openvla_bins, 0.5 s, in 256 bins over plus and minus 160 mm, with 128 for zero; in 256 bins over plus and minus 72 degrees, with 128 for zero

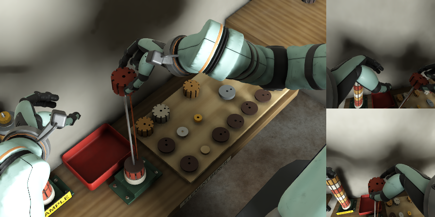R -67 -56 781, -62 61 50, -27 -76 59, 26, tips 13 12 105, 13 64 105, 5 38 52. L -166 0 725, 52 -15 84, 78 49 -39, 40, tips 13 -13 104, 18 -65 105, 4 -66 105. Base. Camera 949, -2 -62 -79

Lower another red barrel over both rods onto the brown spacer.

126 127 127 127 131 128 33 128 128 128 128 128 128 128 128 128 128 128 128 128 128 128 127 128 128 128 128 128 128 128 128 128 128 128 128
